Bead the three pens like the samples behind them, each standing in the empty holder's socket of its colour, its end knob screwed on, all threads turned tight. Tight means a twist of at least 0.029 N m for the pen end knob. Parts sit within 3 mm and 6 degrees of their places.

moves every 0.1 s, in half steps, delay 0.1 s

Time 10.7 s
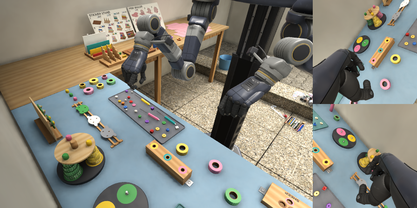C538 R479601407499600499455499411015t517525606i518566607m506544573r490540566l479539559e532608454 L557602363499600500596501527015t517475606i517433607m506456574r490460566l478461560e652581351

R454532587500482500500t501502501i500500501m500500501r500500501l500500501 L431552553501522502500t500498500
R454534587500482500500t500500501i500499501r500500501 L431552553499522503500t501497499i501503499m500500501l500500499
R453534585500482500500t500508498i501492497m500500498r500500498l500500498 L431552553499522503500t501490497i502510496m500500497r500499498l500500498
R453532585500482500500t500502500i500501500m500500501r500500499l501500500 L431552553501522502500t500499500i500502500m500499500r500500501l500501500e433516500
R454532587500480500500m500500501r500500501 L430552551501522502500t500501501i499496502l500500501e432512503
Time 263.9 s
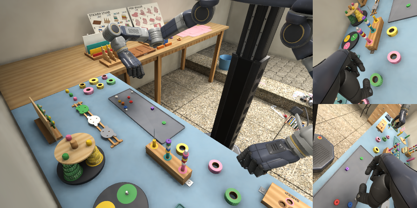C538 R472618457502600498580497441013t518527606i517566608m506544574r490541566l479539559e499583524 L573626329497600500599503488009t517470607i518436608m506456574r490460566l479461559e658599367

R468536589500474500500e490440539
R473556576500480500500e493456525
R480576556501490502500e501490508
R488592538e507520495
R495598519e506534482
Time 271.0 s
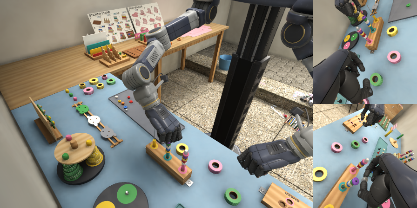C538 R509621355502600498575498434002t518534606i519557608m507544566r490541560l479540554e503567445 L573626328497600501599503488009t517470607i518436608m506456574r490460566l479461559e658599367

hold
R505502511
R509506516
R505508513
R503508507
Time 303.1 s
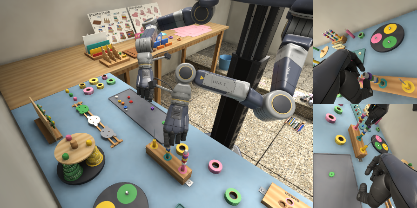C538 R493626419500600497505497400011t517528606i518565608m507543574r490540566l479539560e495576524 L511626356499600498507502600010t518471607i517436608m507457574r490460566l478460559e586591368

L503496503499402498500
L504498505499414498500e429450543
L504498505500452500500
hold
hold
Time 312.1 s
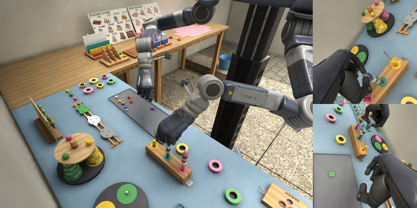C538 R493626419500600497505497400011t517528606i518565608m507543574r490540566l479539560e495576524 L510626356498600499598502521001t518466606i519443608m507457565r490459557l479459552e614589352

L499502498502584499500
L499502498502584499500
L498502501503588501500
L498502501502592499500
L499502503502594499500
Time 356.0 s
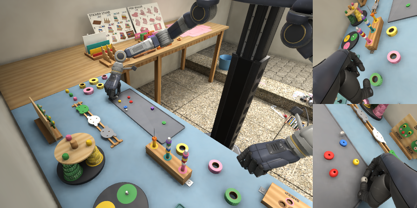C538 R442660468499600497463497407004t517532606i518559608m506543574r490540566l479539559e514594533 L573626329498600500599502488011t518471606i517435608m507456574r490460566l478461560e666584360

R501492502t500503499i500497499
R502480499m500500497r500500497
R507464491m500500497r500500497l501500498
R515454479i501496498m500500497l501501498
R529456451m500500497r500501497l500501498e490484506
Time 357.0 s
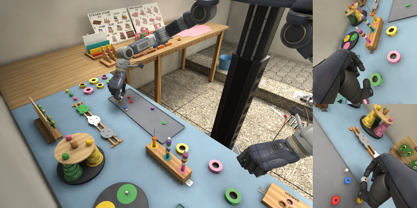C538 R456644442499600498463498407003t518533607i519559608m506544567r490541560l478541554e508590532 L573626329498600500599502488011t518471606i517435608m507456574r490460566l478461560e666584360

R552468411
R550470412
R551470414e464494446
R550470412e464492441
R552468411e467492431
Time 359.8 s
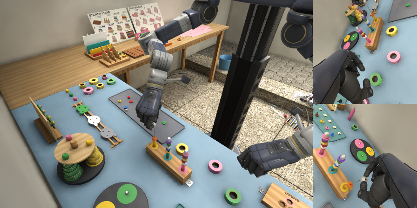C538 R497622371499600498463497407003t518533607i519559608m506544567r490541560l478541554e493581474 L573626329498600500599502488011t518471606i517435608m507456574r490460566l478461560e666584360

R499508503
R499506503
R502506504
R502508504t500503498i500497499m500501499r500501499l500500499
R499516503
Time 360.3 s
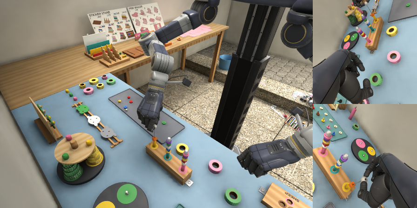C538 R497624371499600498463498407003t518533607i519559608m506544567r490541560l478541554e493582474 L573626329498600500599502488011t518471606i517435608m507456574r490460566l478461560e666584360

R498528501
R499542503e507514501
R499552503e507516501
R499540503
R501524502
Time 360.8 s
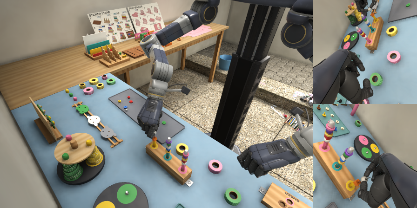C538 R497635371499600498463498407004t518533606i518559609m506545566r490542559l478541553e495586475 L573626329498600500599502488011t518471606i517435608m507456574r490460566l478461560e666584360

R501510502
hold
R500498504
hold
hold
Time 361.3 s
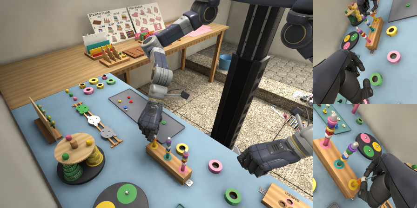C538 R497637371499600498463497407004t518533606i518559609m506545566r490542559l478541553e496587475 L573626329498600500599503488011t518471606i517435608m507456574r490460566l478461560e666584360

hold
Rt500501499i500498499
Rt500500501i500499500
Rt500498500i500502500
Rt500497500i500503500
Rt500496500i499505500
Rt500494501i499508499m500499502r500500502l500500502
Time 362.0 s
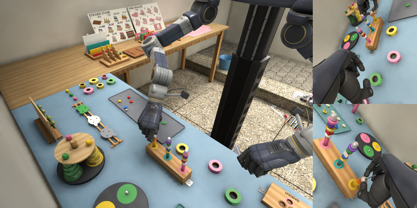C538 R497637371499600498463497407007t518531606i518561609m506545566r490542559l478541553e496587475 L573626329498600500599503488011t518471606i517435608m507456574r490460566l478461560e666584360

Rt499496500i499506499m500499505r500499504l501498503
Rm500500506r500499505
Rm500500505r500499505l501499504
Rm500500503r500499503
Rr500500502
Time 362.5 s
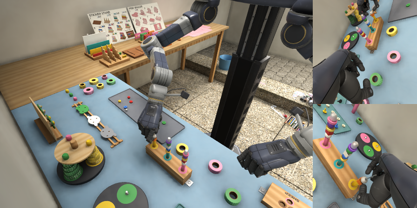C538 R497637371499600498463497407015t517526606i517568608m506544573r490540565l479539558e496587475 L573626329498600500599503488011t518471606i517435608m507456574r490460566l478461560e666584360

Ri500499500m500500501
R501490502
R501478502t501500500
R501458502
R499434503
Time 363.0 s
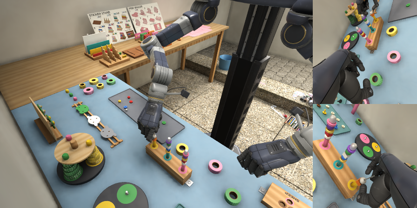C538 R497634371499600498463498407014t517526606i517567608m506544574r490540566l479539559e495585474 L573626329498600500599502488011t518471606i517435608m507456574r490460566l478461560e666584360

R500426506e482464494
R504430509
R506450526
R514476553
R519494577
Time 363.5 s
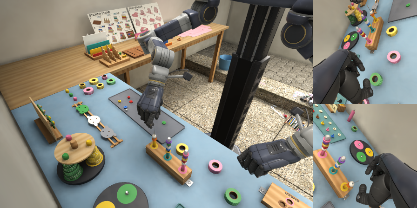C538 R498617374499600497463497407014t517526606i517567608m506544574r490540566l479539559e491580478 L573626328498600500599503488011t518471606i517435608m507456574r490460566l478461560e666584360

R524500592e499518574
R526502598e504518581
R526510598e511522584
R524524594e521528587
R523544586e534532586
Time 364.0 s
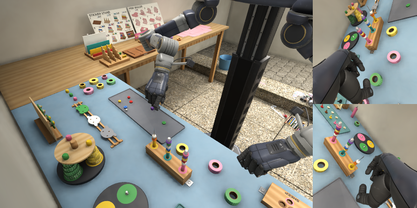C538 R504619399499600497463497407014t517526606i517567608m506544574r490540566l479539559e494587502 L573626329497600500599503488011t518471606i517435608m507456574r490460566l478461560e666584360

R519562570
R515578552
R510590535
R505594517e532528525
R502580506e522520510
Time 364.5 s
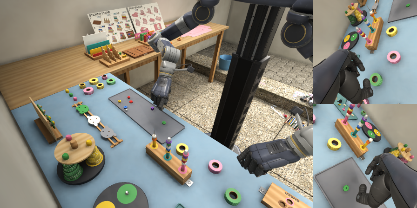C538 R509639414499600497463497407014t517526606i517567608m506544574r490540566l479539559e506597518 L573626329498600500599502488011t518471606i517435608m507456574r490460566l478461560e666584360

R501558502
R501534502
R500514504
R502502504
hold
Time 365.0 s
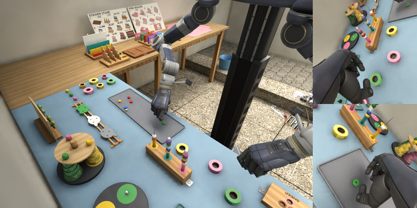C538 R509651415499600498463497407014t517526606i517567608m506544574r490540566l479539559e509599519 L573626329498600500599502488011t518471606i517435608m507456574r490460566l478461560e666584360

hold
hold
hold
R500498500
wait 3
R501522502
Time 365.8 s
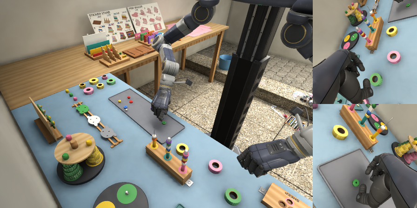C538 R509650414499600498463497407014t517526606i517567608m506544574r490540566l479539559e509599518 L573626329498600500599502488011t518471606i517435608m507456574r490460566l478461560e666584360

R501542502500498500500
R501546502
R503538501
R501520502
hold
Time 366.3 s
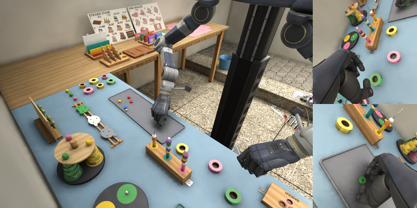C538 R509660414499600498464498407014t517526606i517567608m506544574r490540566l479539559e511602518 L573626329498600500599502488011t518471606i517435608m507456574r490460566l478461560e666584360

R501500502
hold
Rt500504500i501496500
Rt500505500i501495500
Ri501495500
Ri500495500
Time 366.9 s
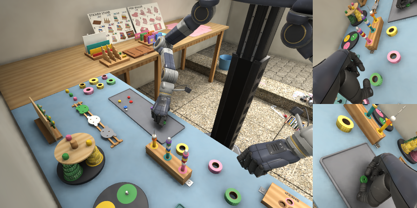C538 R509661414499600498464498407008t517530606i518563608m506544574r490540566l479539559e511602518 L573626329498600500599502488011t518471606i517435608m507456574r490460566l478461560e666584360

Rt500502500i500495500
Ri500495500
Rt500499499i500499499
Rt500501498i500497497m500500498r500500498l500500499
R501498502m500500497r500500497l500500497
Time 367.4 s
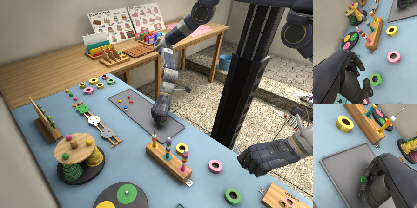C538 R509661414499600498464498407006t517530606i518560608m506544574r490540565l479539559e511602518 L573626329498600500599502488011t518471606i517435608m507456574r490460566l478461560e666584360

R501490502t501503499i501496499m500500497
R501478502m500500497r500500497
R498460494t500503499m500500497r500500497l501501498
R495442483m500500497
R487430460e461482454
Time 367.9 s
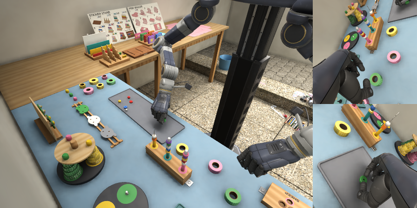C538 R508652412499600498464497407005t518531607i518560609m506544569r490540561l479540555e508600516 L573626329498600500599502488011t518471606i517435608m507456574r490460566l478461560e666584360

R481424439m500500498r500501498l500501499e452476431
R477420429e451468421
R477422429e453462420
R478424427e459456418
R477428425e467454416
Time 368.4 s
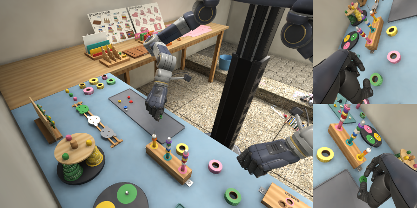C538 R502631393499600498464498407005t518531607i518560609m506544567r490541559l479541554e496591495 L573626329498600500599502488011t518471606i517435608m507456574r490460566l478461560e666584360

R472442418e477454414
R473458416e486458415
R477474429
R484490451
R491498478
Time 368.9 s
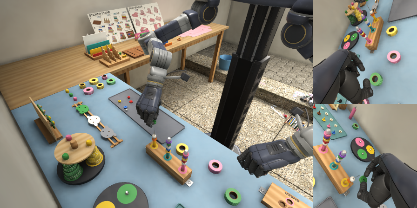C538 R495621372500600498464498407005t518532607i518560609m506544567r490541559l479541554e492581475 L573626328498600500599502488011t518471606i517435608m507456574r490460566l478461560e666584360

R497498497
hold
hold
hold
hold
R502502504
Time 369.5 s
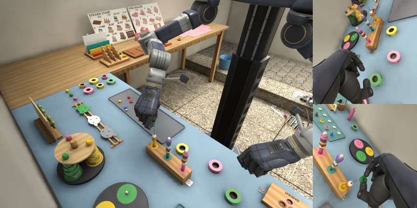C538 R495621371499600498464498407005t518532607i518560609m506544567r490541559l479541554e492581474 L573626328498600500599502488011t518471606i517435608m507456574r490460566l478461560e666584360

R500502504
R500500504
hold
hold
R506502500
R511506495
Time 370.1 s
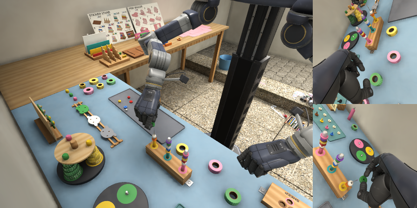C538 R495621371499600498464498407005t518532607i518560609m506544567r490541559l479541554e493581474 L573626329498600500599502488011t518471606i517435608m507456574r490460566l478461560e666584360

R508508499
R503508501
R501508502
R502508504
R500506504
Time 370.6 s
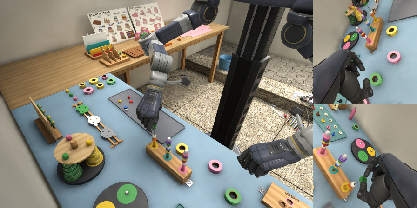C538 R497624370499600498464498407005t518532607i518560609m506544567r490541559l479541554e493583474 L573626329498600500599502488011t518471606i517435608m507456574r490460566l478461560e666584360

R499508503
R499522503
R501536502
R502538504e507512501
R500530504e504508500
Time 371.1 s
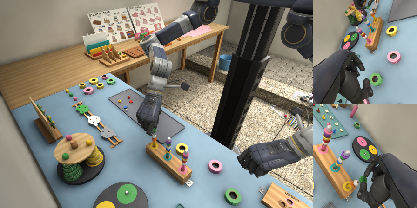C538 R497630370499600498464498407005t518532607i518560609m506544567r490541559l479541554e495585474 L573626329498600500599502488011t518471606i517435608m507456574r490460566l478461560e666584360

R499518503e503506501
hold
hold
hold
hold
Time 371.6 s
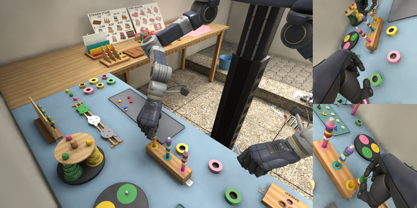C538 R496634371499600498464498407005t518532607i518560609m506544567r490541559l479541554e495586475 L573626329498600500599503488011t518471606i517435608m507456574r490460566l478461560e666584360

Rt500501499i500497498
Ri500499500
Rt500499500i500501500
Rt500497500i500502500
Rt500496501i500504500
Rt499496500i499506499m500500502r500500502l500500502
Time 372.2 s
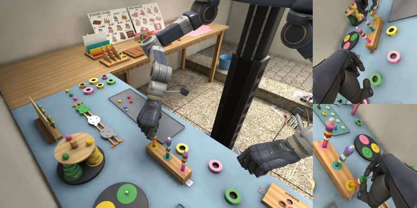C538 R496634371499600498464498407009t518529607i518562609m506544567r490541559l479541554e495586475 L573626329498600500599502488011t518471606i517435608m507456574r490460566l478461560e666584360

Rm500500505r500499504l500498503
Rt500499499m500500506r500499504l500499504
Rm500500505r500499504l501499503
Rl500500502
R502494504r500500502
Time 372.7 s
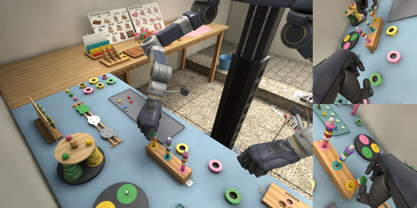C538 R496634371499600498464498407013t518527606i517567608m506543573r491540565l479539558e495586475 L573626329498600500599502488011t518471606i517435608m507456574r490460566l478461560e666584360

R502482504m500500501l500500501
R499468503
R495450509
R487436516
R466442538e480474530
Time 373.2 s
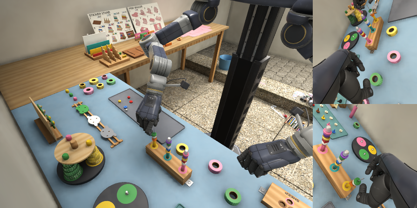C538 R495623372499600498463497407013t518527606i517567608m506543574r491540566l479539559e493583475 L573626328498600500599503488011t518471606i517435608m507456574r490460566l478461560e666584360

R446458562e480482556
R437472578e486494571
R437482587i500499500e494502578
R444496593e503508584
R451508594e510514587
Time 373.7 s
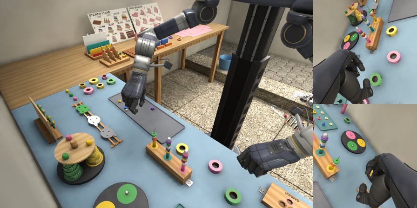C538 R479616393499600497464497407013t518527606i517567608m506543574r491540566l479539559e490581496 L573626329498600500599502488011t518471606i517435608m507456574r490460566l478461560e666584360

R460520595e520520585
R469530596e530524583
R476540597e540528581
R478546596e545528576
R479548595500502500500e549524570
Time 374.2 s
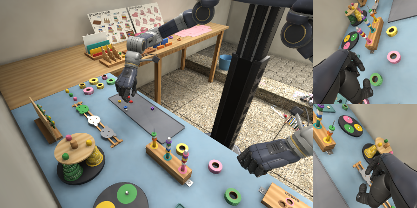C538 R470626420499600497464497407013t518527606i517566608m506543574r491540566l479539559e500588520 L573626329498600500599502488011t518471606i517435608m507456574r490460566l478461560e666584360

R480548593
R480548593
R481548595
R481548595
R480546593e548506541
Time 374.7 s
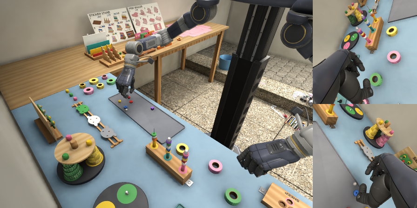C538 R464639445499600497463497407013t518527606i517566608m506543574r491540566l479539559e517595536 L573626329498600500599502488011t518471606i517435608m507456574r490460566l478461560e666584360

R480546593e543502534
R481544588e541504526
R486536569
R492524549
R497512525
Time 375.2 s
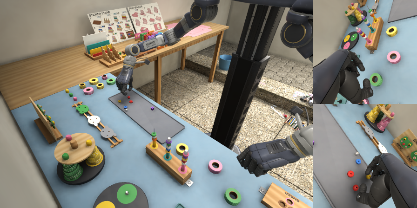C538 R460650466499600497463497407013t518527606i517566608m506543574r491540566l479539559e527596542 L573626329498600500599502488011t518471606i517435608m507456574r490460566l478461560e666584360

hold
hold
hold
R501498502
R501502502
R503520501501500502500
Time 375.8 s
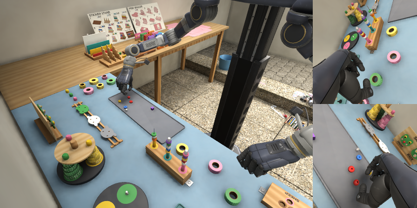C538 R460651467499600497463497407013t518527606i517566608m506543574r491540566l479539559e527596542 L573626329498600500599502488011t518471606i517435608m507456574r490460566l478461560e666584360

R502540499
R502544499
R502536499
R503520501
R501506502
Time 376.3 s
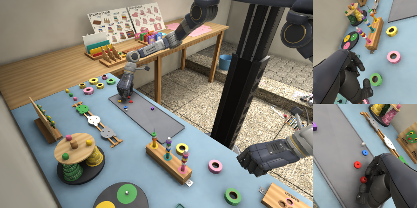C538 R460660467498600498463497407013t518527606i517566608m506543574r491540566l479539559e529600539 L573626329498600500599502488011t518471606i517435608m507456574r490460566l478461560e666584360

hold
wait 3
R502498499
R502496499
hold
R503498501
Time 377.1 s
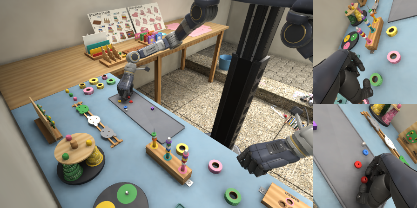C538 R460660466498600498463497407013t518527606i517566608m506543574r491540566l479539559e529600539 L573626329498600500599502488011t518471606i517435608m507456574r490460566l478461560e666584360

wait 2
Rt500505500i501495500
hold
Ri501495500
Rt500502500i500495500
Rt500502500i500495500
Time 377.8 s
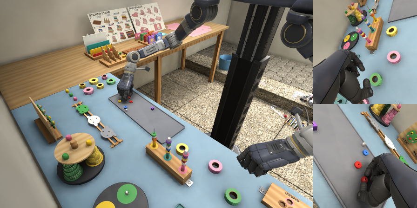C538 R460660466498600498463497407006t518531606i518561608m506543574r491540566l479539559e529600539 L573626329498600500599502488011t518471606i517435608m507456574r490460566l478461560e666584360

Rt500502500i500495500
Rt500499499i500499499
R501500502t500501498i500498498m500500497r499500498l500500498
R501496502r500500497
R501486502t501504499i501497499m500500497l501500497e492490508
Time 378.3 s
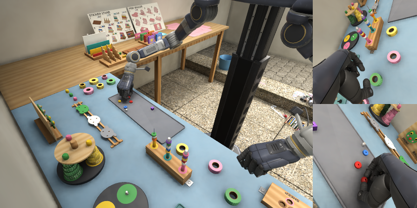C538 R460660466498600498463497407004t517531606i518558607m506543573r490540565l479539558e529600539 L573626329498600500599502488011t518471606i517435608m507456574r490460566l478461560e666584360

R505472496m500500497r500500497
R508456484t500503499m500500497r500500497l501501498
R515450459m500500497l500501498
R528458427m500500497r500501498
R536464409
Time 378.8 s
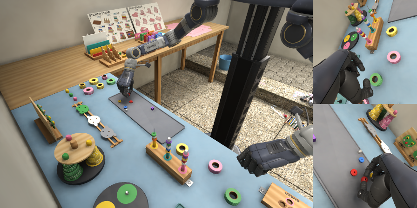C538 R462650460498600498463497407003t518533606i519559608m506543568r490540560l479540555e524597540 L573626329498600500599502488011t518471606i517435608m507456574r490460566l478461560e666584360

R538466404e457500466
R537466402e452498459
R538466404
R538466404
R538468404
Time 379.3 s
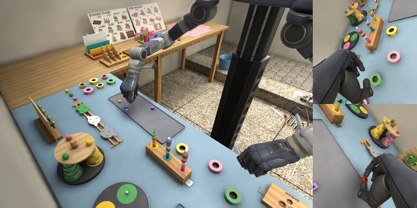C538 R472641432498600498463498407003t518533606i519559608m507543566r490541560l479540554e512598527 L573626329498600500599502488011t518471606i517435608m507456574r490460566l478461560e666584360

R538468404e451494430
R538466404e450488423
R538466404e456486416
R538466404e461484412
R538466404e466480408
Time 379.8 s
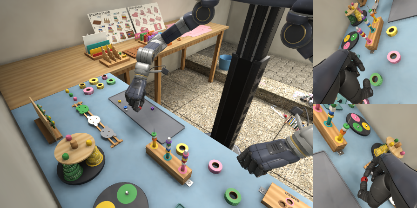C538 R483632405498600498463498407003t518533606i519559608m507543566r490541560l479540554e499595505 L573626329498600500599502488011t518471606i517435608m507456574r490460566l478461560e666584360

R538466404e473476405
R538466406e479472405
R537466408e488468403
R531470420e495472415
R525478440e500478437
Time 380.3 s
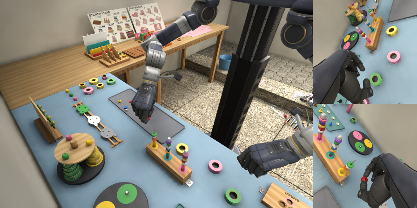C538 R493623378498600498463498407003t518533606i519559608m507543566r490541560l479540554e494587478 L573626328498600500599502488011t518471606i517435608m507456574r490460566l478461560e666584360

R516486465
hold
hold
hold
hold
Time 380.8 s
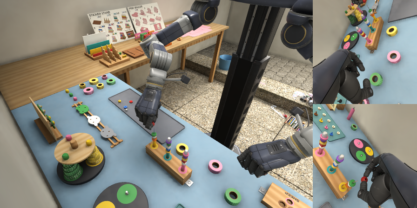C538 R495621371498600498463497407003t518533606i519559608m507543566r490541560l479540554e495585474 L573626329498600500599502488011t518471606i517435608m507456574r490460566l478461560e666584360

hold
hold
hold
R500500504
hold
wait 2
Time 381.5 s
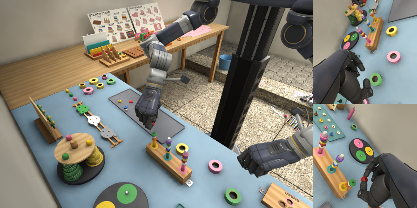C538 R495621371498600498463497407003t518533606i519559608m507543566r490541560l479540554e495585474 L573626329498600500599502488011t518471606i517435608m507456574r490460566l478461560e666584360

R506502498498500494500
R509506496499500492500
R506508498500500494500
R503508501
R502508504
